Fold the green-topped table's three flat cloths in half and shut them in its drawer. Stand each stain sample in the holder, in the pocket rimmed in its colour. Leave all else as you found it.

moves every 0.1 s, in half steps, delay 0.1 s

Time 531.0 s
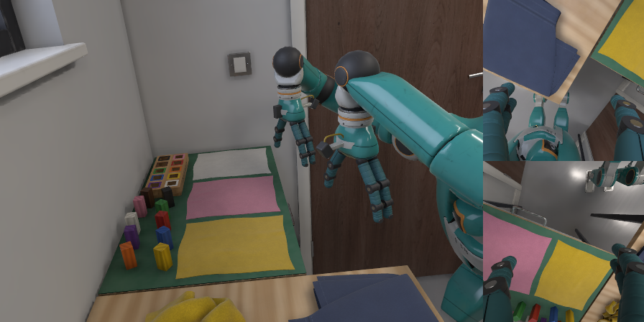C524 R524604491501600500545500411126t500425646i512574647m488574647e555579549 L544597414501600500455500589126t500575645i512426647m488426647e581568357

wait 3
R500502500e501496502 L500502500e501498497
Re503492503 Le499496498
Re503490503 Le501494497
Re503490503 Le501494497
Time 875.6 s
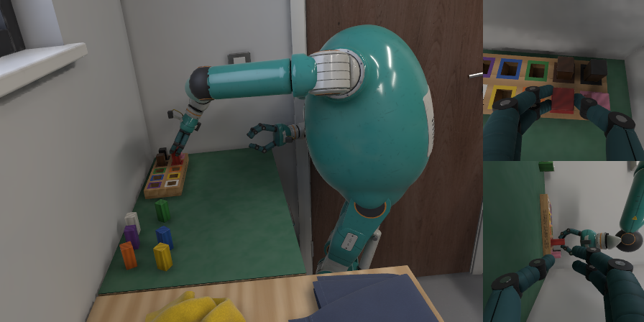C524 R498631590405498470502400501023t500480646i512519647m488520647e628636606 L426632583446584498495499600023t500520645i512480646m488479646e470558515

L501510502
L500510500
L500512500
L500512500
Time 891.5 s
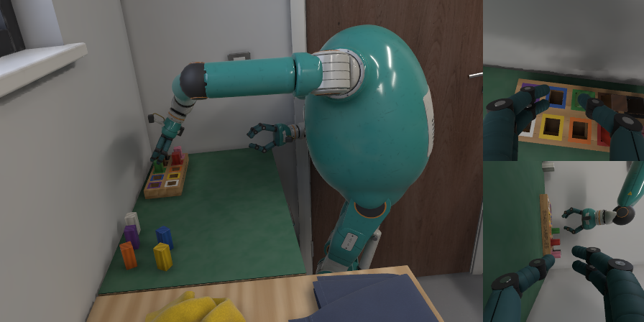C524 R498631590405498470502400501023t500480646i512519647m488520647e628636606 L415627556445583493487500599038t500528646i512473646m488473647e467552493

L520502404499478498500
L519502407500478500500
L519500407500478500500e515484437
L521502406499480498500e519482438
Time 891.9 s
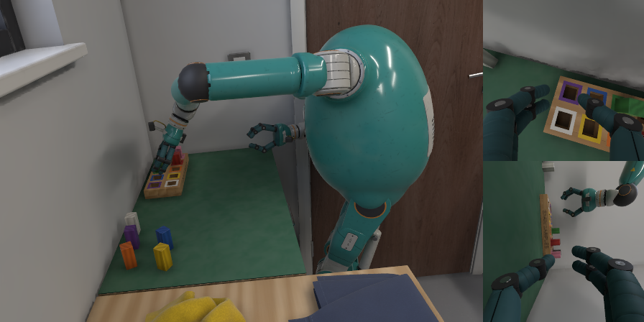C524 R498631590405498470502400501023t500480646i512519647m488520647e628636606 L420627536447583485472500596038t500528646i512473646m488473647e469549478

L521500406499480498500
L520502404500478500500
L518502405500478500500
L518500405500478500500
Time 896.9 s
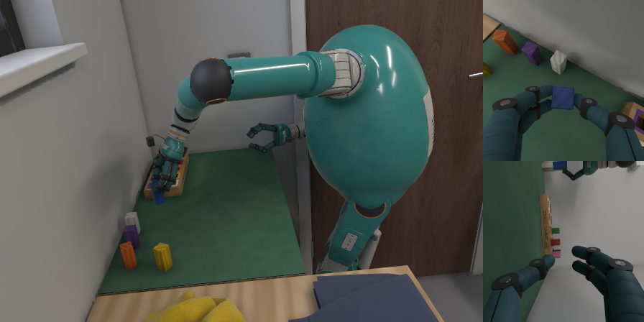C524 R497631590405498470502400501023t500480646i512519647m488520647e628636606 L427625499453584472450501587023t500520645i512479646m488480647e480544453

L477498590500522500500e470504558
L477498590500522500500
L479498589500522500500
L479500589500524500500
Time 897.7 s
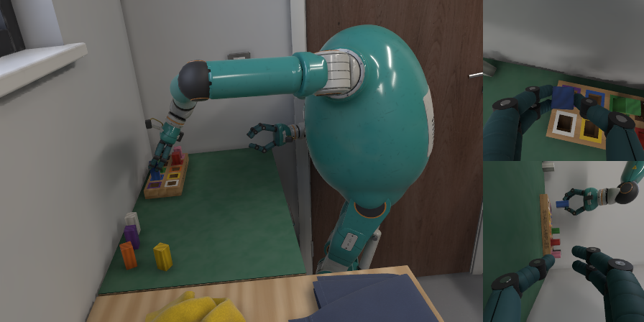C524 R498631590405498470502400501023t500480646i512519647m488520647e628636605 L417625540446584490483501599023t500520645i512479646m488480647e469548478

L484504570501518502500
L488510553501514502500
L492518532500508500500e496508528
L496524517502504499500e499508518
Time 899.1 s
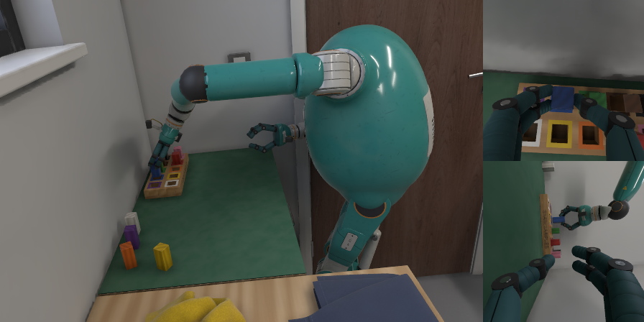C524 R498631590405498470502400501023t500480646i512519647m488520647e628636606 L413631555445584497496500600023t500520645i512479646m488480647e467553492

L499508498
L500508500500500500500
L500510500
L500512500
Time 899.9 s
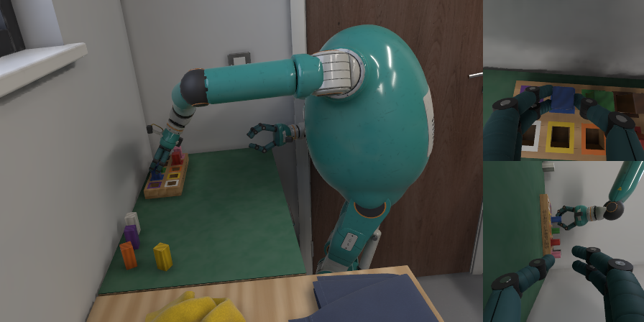C524 R498631590405498470502400501023t500480646i512519647m488520647e628636606 L413636555446584497495501600023t500520645i512479646m488480647e467556492

L500512500
L500512500
L500512500t500488496i500511496m500511496
L500510500
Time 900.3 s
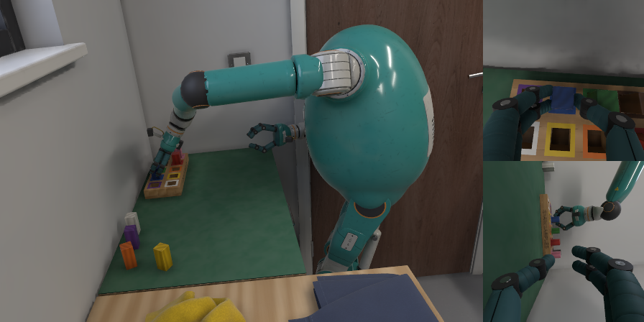C524 R498631590405498470502400501023t500480646i512519647m488520647e628636606 L413638555446584497495501600023t500520645i512479646m488480647e467557493

L502514499
L500500500500500500500
hold
hold
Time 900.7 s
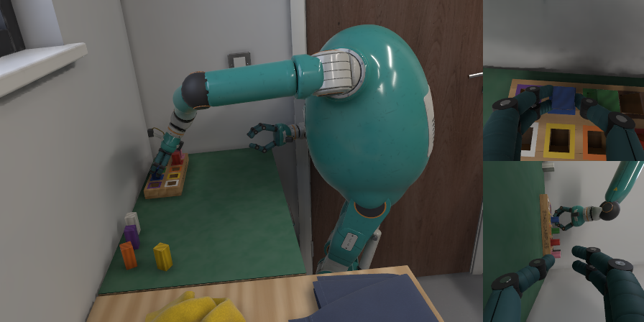C524 R498631590405498470502400501023t500480646i512519647m488520647e628636606 L413638555445584497495501600023t500520645i512480646m488480646e467558493

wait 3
Lt500489497i500508498m500509498
L501500497t500495499i500503499m500504499
Lt500501500i500499500m500499500
Lt500502500i500498500m500498500
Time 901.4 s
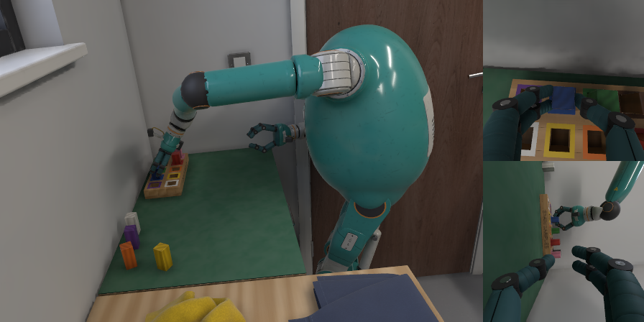C524 R498631590405498470502400501023t500480646i512519647m488520647e628636606 L413638555445584497495501600024t500520646i512480646m488480646e467557493

Lt500503500i500497500m500497500
Lt500503500i500496500m500496500
Lt500505499i500496500m500496500
Lm500497500
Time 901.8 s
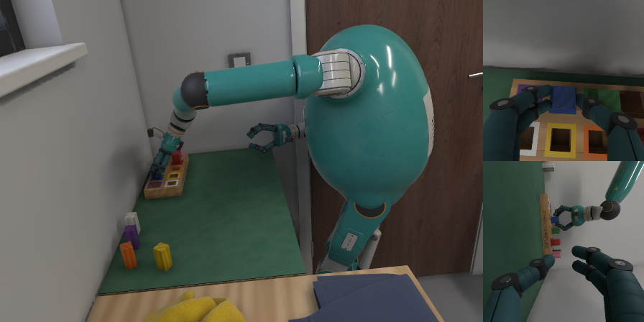C524 R498631590405498470502400501023t500480646i512519647m488520647e628636606 L413638555445584497495501600030t500524646i512477646m488477646e467557493

Lt500503500m500498500
hold
hold
L500502500t500501500i500499500
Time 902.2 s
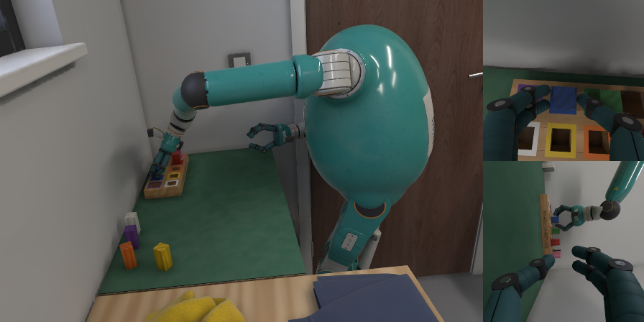C524 R498631590405498470502400501023t500480646i512519647m488520647e628636606 L413638555445584497495501600037t500528646i512474646m488474647e467557493

L501502497
hold
L499500498t500501500
hold
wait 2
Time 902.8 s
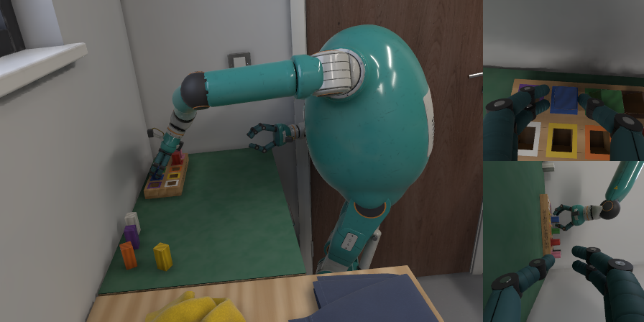C524 R498631590405498470502400501023t500480646i512519647m488520647e628636606 L413638554445584497495501600038t500529645i512473646m488473647e467557492

L500492500t500499500
L500482500
L500468500
L500460496
L500458485500498500500
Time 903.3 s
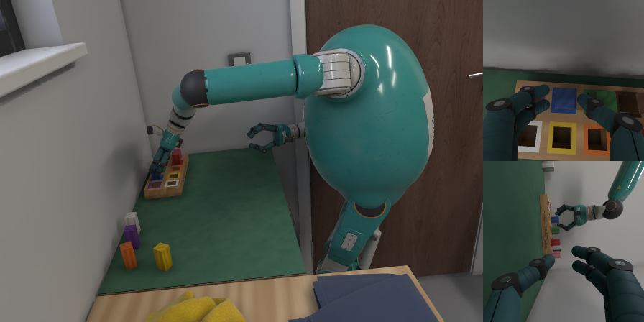C524 R497631590405498470502400501023t500480646i512519647m488520647e628636606 L413635554445584497495501600037t500528645i512473646m488473647e467555491

L502466469499496498500
L501478441499492498500
L501492419500490500500
L501500406500490500500
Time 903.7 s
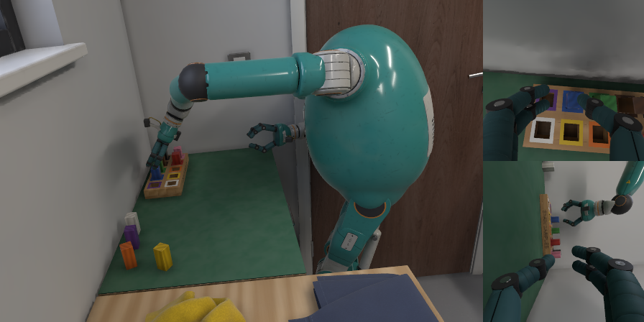C524 R498631590405498470502400501023t500480646i512519647m488520647e628636606 L414627547446584495492501600037t500528645i512473646m488473647e468550485

L502502403500490500500
L503500405500490500500
L503500405500488500500e525482435
L503500405500488500500
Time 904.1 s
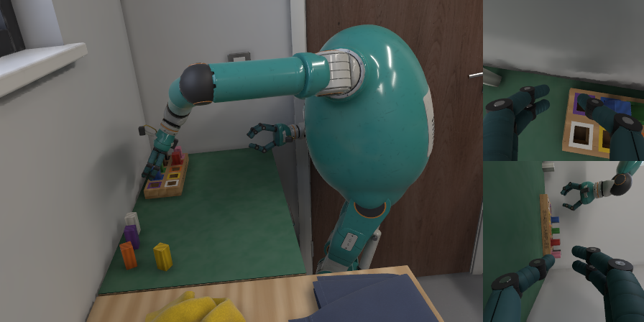C524 R498631590405498470502400501023t500480646i512519647m488520647e628636606 L414627527446584491485501599037t500528645i512473646m488473647e472548469

R500500500 L503500405500490500500
L502502403499490498500
L501500404499488498500
L501500406500488500500
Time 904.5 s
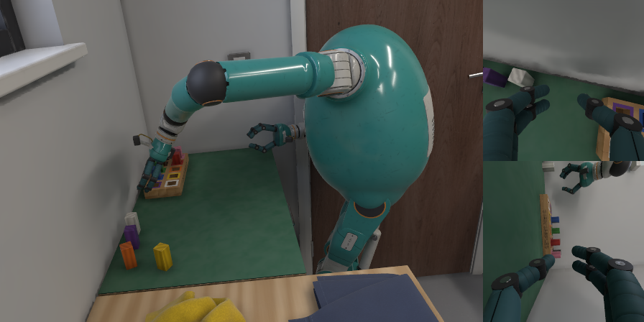C524 R498631590405498470502400501023t500480646i512519647m488520647e628636606 L415627507447584487477501597037t500528645i512473646m488473647e478545455

L503500405500490500500
L503500405500490500500
L502500403500490500500
L501500406500490500500
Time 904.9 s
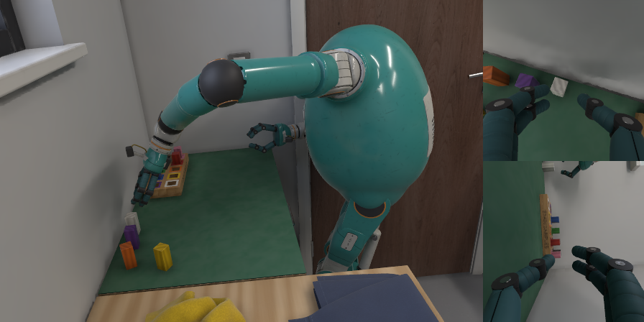C524 R498631590405498470502400501023t500480646i512519647m488520647e628636606 L416627486448584483469501595037t500528645i512473646m488473647e487543444

L501500406500488500500
L503500405500488500500e535484470
L502500403500490500500
L502504412500490500500
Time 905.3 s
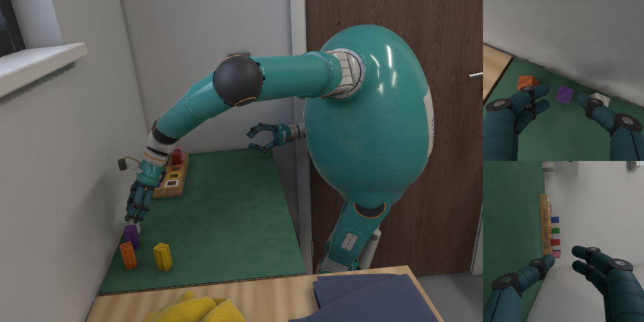C524 R497631590405498470502400501023t500480646i512519647m488520647e628636606 L416627466450584478461501592037t500528645i512473646m488473647e495541436

L502514423500490500500
L501530452
L500546478500498500500
L499548494
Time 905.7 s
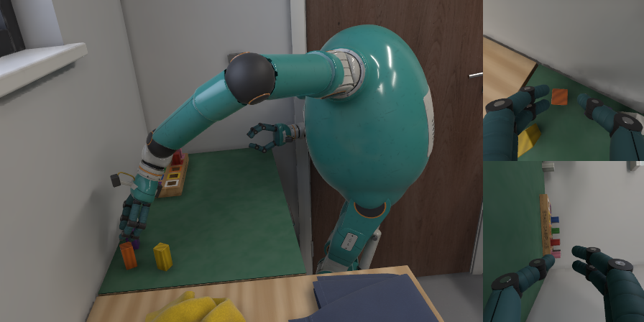C524 R498631590405498470502400501023t500480646i512519647m488520647e628636606 L417630450451584476456500590037t500528645i512473646m488473647e499540432

L499542498
L500530500
L500520500
hold
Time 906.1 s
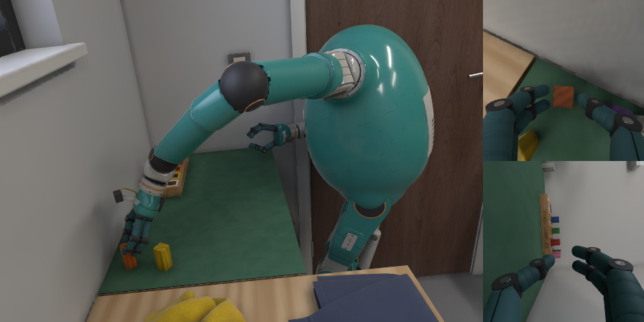C524 R497631590405498470502400501023t500480646i512519647m488520647e628636606 L417639449451584476456500590037t500528645i512473646m488473647e496544434

hold
L501500502
hold
Lt500496500i500503500m500504500
L497502499t500495500i500504500m500505500
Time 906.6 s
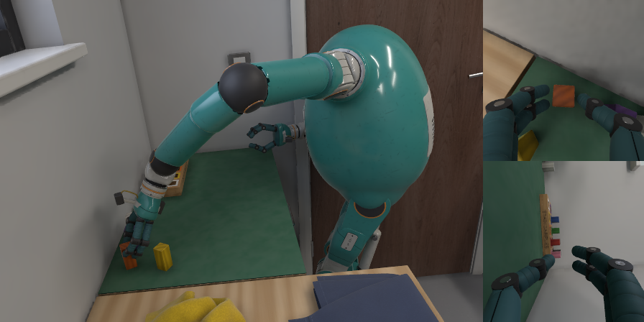C524 R497631590405498470502400501023t500480646i512519647m488520647e628636606 L417640449451584476456500590037t500528645i512473646m488473647e496544434

L497502499500502500500t500495500i500504500m500505500
L497502499t500495500i500504500m500505500
Lt500495500i500504500m500505500
Lt500499500i500504500m500501500
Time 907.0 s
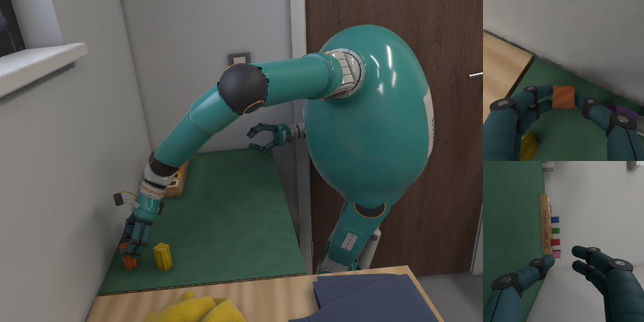C524 R497631590405498470502400501023t500480646i512519647m488520647e628636606 L416641449451584476457500590026t500522646i512478646m488479647e496544434

Lt500499500i500500501m500501500
Lt500494498i500503499m500504499
Lt500489496i500506498m500508497
Lt500486495i500510497m500511497
Lm500511496
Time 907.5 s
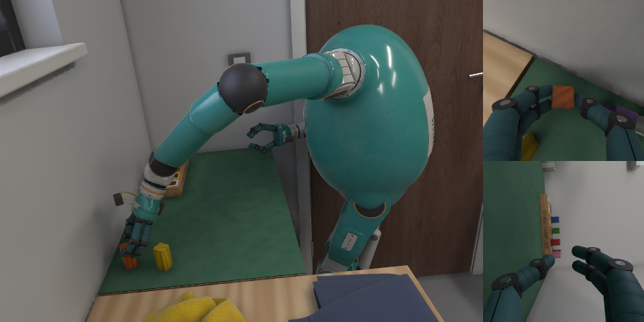C524 R497631590405498470502400501023t500480646i512519647m488520647e628636606 L416641449451584476457500590024t500520645i512479646m488480647e496544434

hold
hold
L500492500i500509497m500511497
L500482500
L500468500
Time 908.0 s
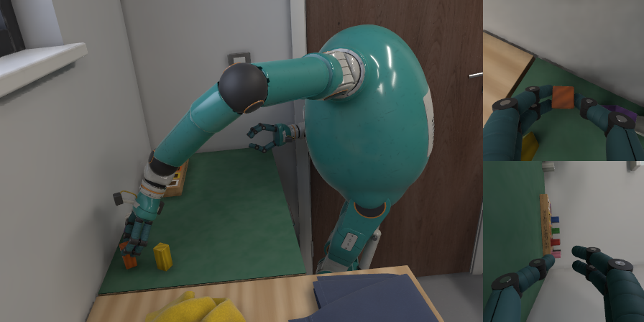C524 R497631590405498470502400501023t500480646i512519647m488520647e628636606 L416640449451584476457500590023t500520645i512479646m488480647e496544434

L502456499
L502442499
L502434504
L502440521502502499500
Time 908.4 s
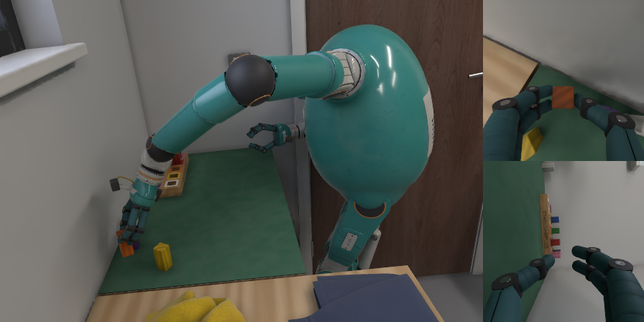C524 R497631590405498470502400501023t500480646i512519647m488520647e628636606 L417629449451584476457500590023t500520645i512479646m488480647e500540432

L502450540502504499500
L507472567500506500500
L509490587498508501500e474498520
L508498596500510500500
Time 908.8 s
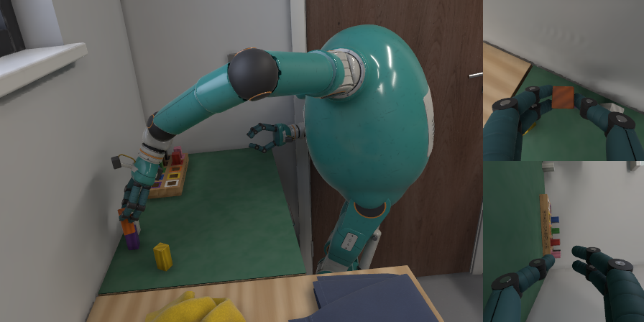C524 R498631590405498470502400501023t500480646i512519647m488520647e628636606 L418621459450584478460500592023t500520645i512479646m488480647e501538432

L508498596500510500500
L510500596500510500500
L508500596500510500500
L508500596500510500500
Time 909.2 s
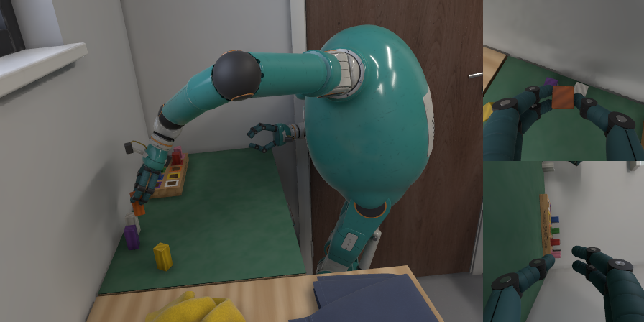C524 R497631590405498470502400501023t500480646i512519647m488520647e628636605 L419620478449584481466500594023t500520645i512479646m488480647e493539438

L511500597500510500500e459506546
L511500597500510500500e458504550
L508498596500510500500
L510500596500510500500
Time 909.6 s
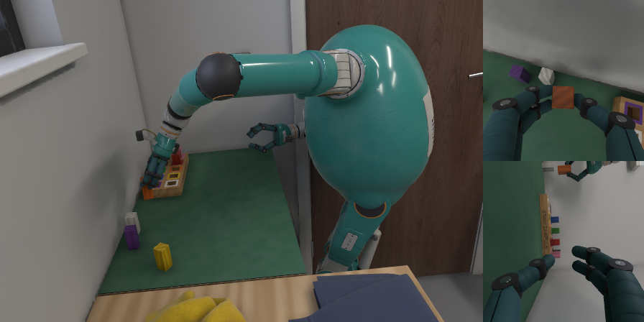C524 R497631590405498470502400501023t500480646i512519647m488520647e628636606 L421620499447584485473500596023t500520645i512479646m488480647e484540447

L510498596502510499500
L510500596502510499500
L508500596500510500500e468506568
L508500596500512500500
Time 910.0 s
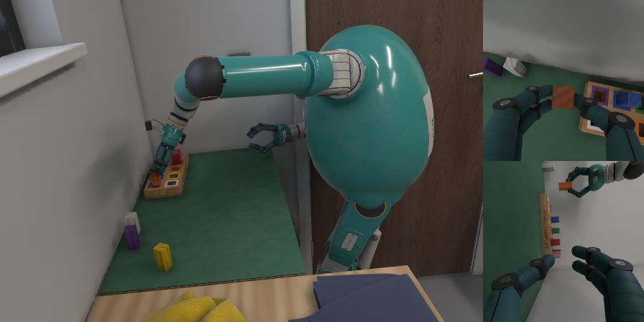C524 R497631590405498470502400501023t500480646i512519647m488520647e628636605 L423620522447584490481500598023t500520645i512479646m488480647e476543460

L510498596500510500500
L512502595500510500500
L510498596500510500500
L508496596500510500500
